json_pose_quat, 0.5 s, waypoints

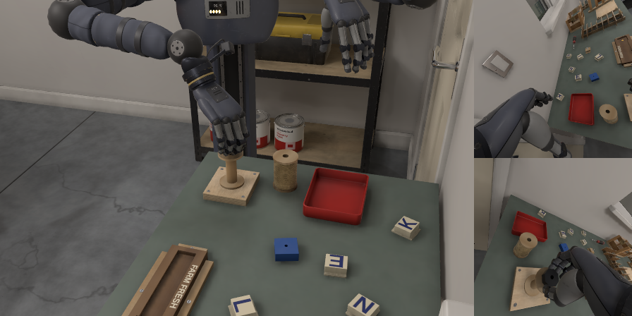R 586 -1 120, 0 0 -100, 73 68 0, 30, tips 16 26 124, 21 71 125, 4 70 125, -12 65 122, -28 67 109. L 531 228 287, 0 0 -100, -95 -31 0, 96, tips 15 12 123, 21 -106 124, 4 -106 125, -13 -107 122, -28 -104 102. Base. Camera 1523 25 683, -84 -1 -54, 1 100 -4
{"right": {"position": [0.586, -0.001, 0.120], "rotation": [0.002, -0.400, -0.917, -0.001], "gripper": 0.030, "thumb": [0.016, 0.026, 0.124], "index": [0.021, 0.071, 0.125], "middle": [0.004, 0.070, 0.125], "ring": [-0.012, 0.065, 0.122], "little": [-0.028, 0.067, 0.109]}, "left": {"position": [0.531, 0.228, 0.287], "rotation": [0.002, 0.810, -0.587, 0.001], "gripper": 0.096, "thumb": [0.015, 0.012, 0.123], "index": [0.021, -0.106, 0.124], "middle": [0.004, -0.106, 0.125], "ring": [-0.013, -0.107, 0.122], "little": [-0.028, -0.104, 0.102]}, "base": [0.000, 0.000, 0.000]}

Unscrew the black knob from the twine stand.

{"right": {"position": [0.587, 0.000, 0.120], "rotation": [0.002, -0.396, -0.918, -0.001], "gripper": 0.045, "thumb": [0.015, 0.015, 0.124], "index": [0.022, 0.076, 0.125], "middle": [0.004, 0.077, 0.125], "ring": [-0.012, 0.078, 0.122], "little": [-0.028, 0.080, 0.109]}}
